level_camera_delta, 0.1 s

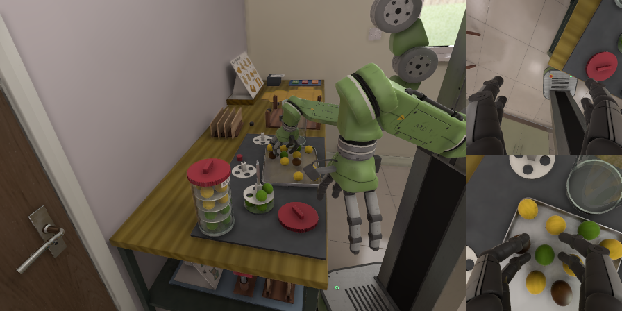R 178 578 1034, -9 91 39, 97 0 23, 46, tips 18 -31 147, 18 31 146, -18 31 146, -18 -31 146. L 194 387 398, 0 100 0, -13 0 99, 126, tips 18 74 147, 18 -74 147, -18 -74 147, -18 74 147. Base. Camera 632, -4 50 87, 100 8 0

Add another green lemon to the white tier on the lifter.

R501507502500500500499t500499500i500500500r500500500 L500500500 B500500500
